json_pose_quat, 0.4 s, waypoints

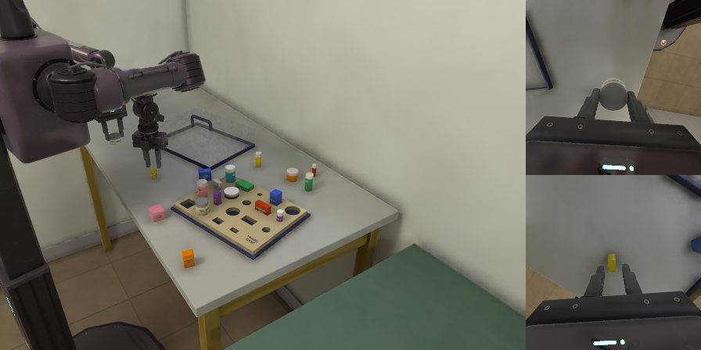R 389 58 60, 0 0 -100, 57 -82 0, 29. L 368 286 102, 0 0 -100, -100 9 0, 45. Base. Camera -250 -1097 771, 62 59 -51, 70 -72 2
{"right": {"position": [0.389, 0.058, 0.060], "rotation": [0.001, 0.954, 0.301, 0.001], "gripper": 0.029}, "left": {"position": [0.368, 0.286, 0.102], "rotation": [0.000, 0.674, -0.738, 0.001], "gripper": 0.045}, "base": [0.000, 0.000, 0.000]}

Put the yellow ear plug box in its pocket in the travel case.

{"right": {"position": [0.388, 0.058, 0.043]}, "left": {"rotation": [0.000, 0.674, -0.738, 0.000], "gripper": 0.044}}
